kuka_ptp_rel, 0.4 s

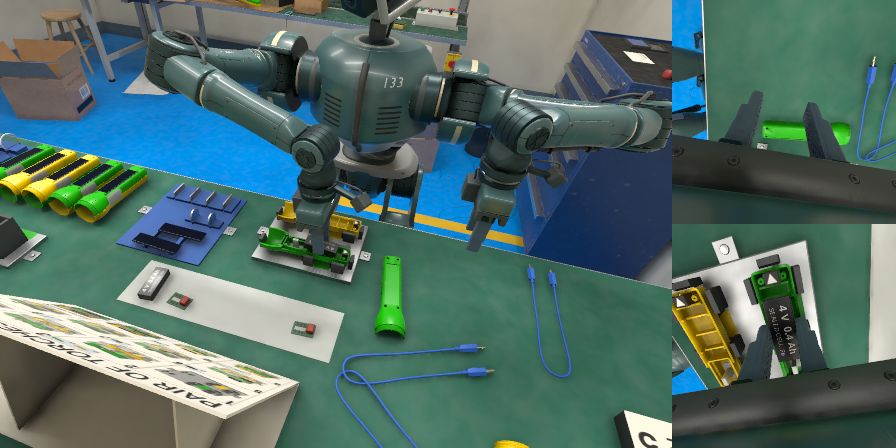R joints 110 16 -107 100 -71 73 -11, 407 2 60, -1 7 -100, 100 -1 -2, 25. L joints 120 65 -103 120 -72 96 -35, 369 271 133, 0 0 -100, 100 1 0, 44. Torso joints 258. Base. Camera 894 137 571, -72 -16 -67, -27 96 6

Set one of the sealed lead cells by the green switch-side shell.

R: PTP_REL {A1 -2.06, A2 1.17, A3 1.47, A4 -2.72, A5 3.70, A6 1.28, A7 -3.93}
R: GRIP(20.2)
